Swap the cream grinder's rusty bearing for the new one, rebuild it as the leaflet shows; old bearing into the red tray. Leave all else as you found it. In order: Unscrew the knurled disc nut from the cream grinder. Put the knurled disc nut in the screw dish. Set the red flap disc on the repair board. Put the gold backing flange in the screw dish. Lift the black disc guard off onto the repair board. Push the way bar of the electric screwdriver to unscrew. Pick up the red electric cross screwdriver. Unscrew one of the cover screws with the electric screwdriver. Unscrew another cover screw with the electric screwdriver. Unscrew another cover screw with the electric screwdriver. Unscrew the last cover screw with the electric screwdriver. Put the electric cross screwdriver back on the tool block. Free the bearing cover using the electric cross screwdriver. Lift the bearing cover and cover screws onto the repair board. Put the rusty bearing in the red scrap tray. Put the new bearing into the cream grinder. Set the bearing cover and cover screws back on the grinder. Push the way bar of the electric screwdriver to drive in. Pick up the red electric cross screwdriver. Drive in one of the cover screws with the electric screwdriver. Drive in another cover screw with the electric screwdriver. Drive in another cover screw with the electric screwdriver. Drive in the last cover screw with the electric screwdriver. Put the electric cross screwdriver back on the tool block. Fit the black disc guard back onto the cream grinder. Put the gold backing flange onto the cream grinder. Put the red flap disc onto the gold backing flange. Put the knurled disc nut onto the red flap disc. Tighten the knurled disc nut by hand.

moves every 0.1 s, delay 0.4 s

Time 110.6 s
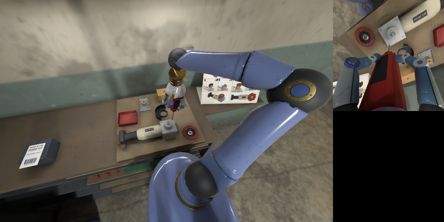C552 R511621355500600501432499574039t500472645i520513644m475516646e568546299 E486552

R500497500
R500496498
R501496495
R501495491500500499500
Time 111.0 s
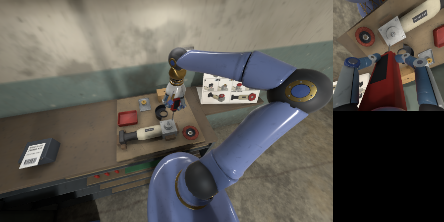C552 R511621355500600500432500574039t500471645i520513644m475516646e568546298 E486552

R502493486
R503490477500500498500
R505488470500500497500e509499479
R506491470
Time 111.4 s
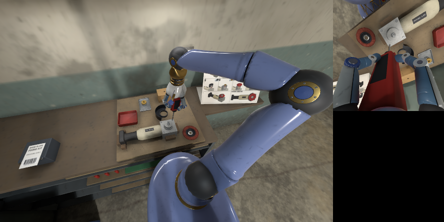C552 R511619352500600501432500574039t500471645i521512645m475516646e568546296 E486552

R506495476
R503498487
hold
hold
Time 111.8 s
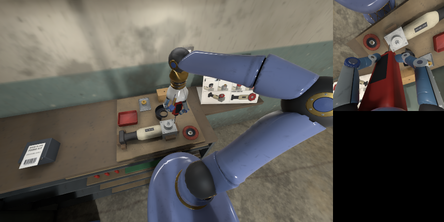C552 R513615342503600501432501574039t500471645i521512645m475516646e572545288 E486552

R500499500m538475472
hold
hold
hold
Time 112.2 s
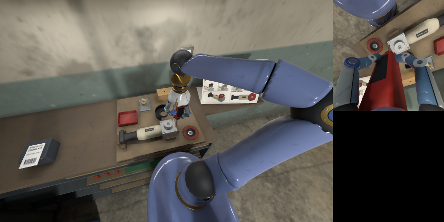C552 R514615339503600501432501574039t500471645i521512645m475516646e573546285 E486552

R501508500
R501517500
R501516500
R500510500
R500508499e502502503
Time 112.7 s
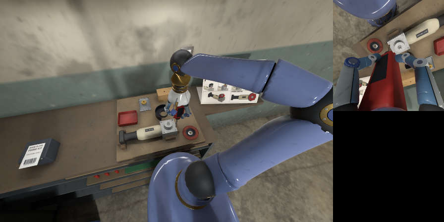C552 R514617338503600501432502573039t500471645i520512645m475516646e573546286 E486552

R500507500
R501508500
R500509500
R500509500
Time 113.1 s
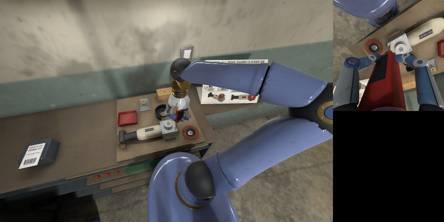C552 R514622339503600501432501573039t500471645i520513644m475516646e573546287 E486552

hold
hold
hold
hold
